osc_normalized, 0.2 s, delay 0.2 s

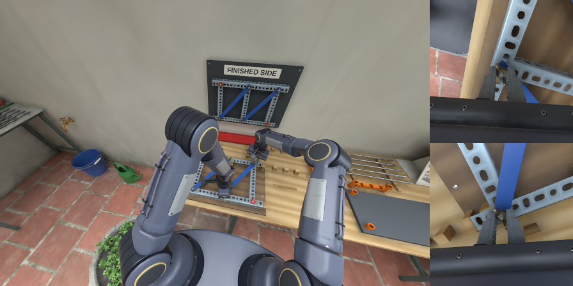R 607 -121 869, 0 0 -100, 32 95 0, 14. L 368 40 869, 0 0 -100, 98 21 0, 14. Base. Camera 52 15 1593, 67 14 -73, 20 -98 0

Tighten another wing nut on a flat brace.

[-0.002, 0.001, 0.000, 0.006, 0.002, -0.716, 0.99, 0.004, 0.001, -0.001, 0.000, -0.001, -0.720, 1.00, 0.000, 0.000, 0.000]
